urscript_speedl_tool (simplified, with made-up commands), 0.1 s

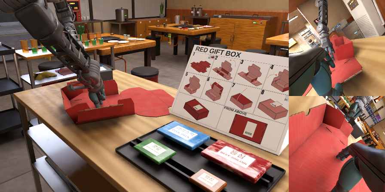R -191 428 943, 22 97 9, -24 -4 97, 96, tips 16 -16 121, 24 103 125, 6 106 125, -10 41 66. L -332 389 1185, 14 93 -34, -34 37 86, 28, tips 16 -17 107, 16 -77 107, 6 -44 74, -10 -40 66. Base. Camera 1262, 0 37 93, 100 1 0

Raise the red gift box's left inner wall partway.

right: speedl(in_tool([0.000, 0.000, 0.000, 0.00, 0.00, 0.00]), a=5)
right: rq_move(16)
right: set_thumb([0.000, 0.000, 0.000])
right: set_index([0.000, 0.000, 0.000])
right: set_middle([0.000, 0.000, 0.000])
right: set_ring([0.000, 0.000, 0.000])
left: speedl(in_tool([-0.001, -0.039, -0.020, -0.41, -0.03, 0.01]), a=5)
left: rq_move(190)
left: set_thumb([0.000, 0.000, 0.000])
left: set_index([0.000, 0.000, 0.000])
left: set_middle([0.000, 0.000, 0.000])
left: set_ring([0.000, 0.000, 0.000])
set_base([0.000, 0.000, 0.00])
